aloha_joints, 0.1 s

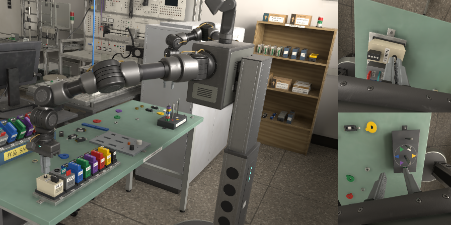R joints 110 42 -120 108 -71 9 50, 504 -321 243, 0 0 -100, -97 -24 0, 39. L joints 87 67 -124 50 -60 21 -7, 421 732 108, 0 0 -100, 100 5 0, 5. Torso joints 806. Base. Camera -517 1531 761, 45 -84 -31, -86 -50 9
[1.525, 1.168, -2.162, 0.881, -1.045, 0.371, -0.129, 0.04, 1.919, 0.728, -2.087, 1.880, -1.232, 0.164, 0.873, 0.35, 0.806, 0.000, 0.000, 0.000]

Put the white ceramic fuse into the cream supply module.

[1.488, 1.158, -2.155, 0.867, -1.015, 0.380, -0.119, 0.00, 1.919, 0.728, -2.087, 1.880, -1.232, 0.164, 0.873, 0.35, 0.806, 0.000, 0.000, 0.000]
